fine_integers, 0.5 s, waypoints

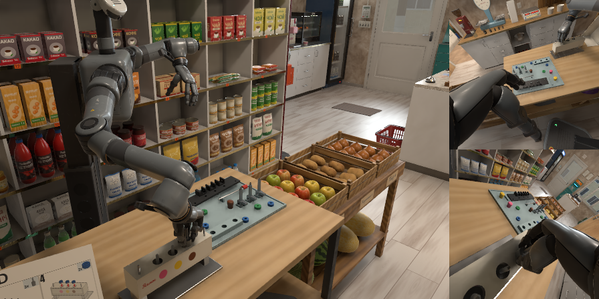R 294 -684 988, 0 1 -100, 51 86 0, 15, tips 17 30 123, 25 62 125, 6 61 124, -14 43 57. L 319 -33 1220, -36 -12 -92, -69 69 19, 96, tips 17 13 122, 29 -106 123, 6 -107 125, -18 -107 121. Base. Camera 259 -1512 1616, 16 90 -40, 99 -17 0
29387,-68423,98784,-8357,-30216,-85,1517,1665,2992,12305,2487,6202,12460,560,6117,12436,-1355,4277,5653,31915,-3310,122008,10941,-25230,-544,9600,1685,1264,12196,2906,-10598,12349,560,-10690,12459,-1799,-10703,12099,0,0,0

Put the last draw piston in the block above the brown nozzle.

29392,-68458,99318,-8353,-30161,-140,1858,1660,2855,12312,2489,6332,12471,560,6337,12467,-1344,4281,5645,32014,-3490,122003,10946,-25228,-566,9600,1684,1263,12196,2906,-10597,12349,560,-10689,12459,-1799,-10703,12099,0,0,-1
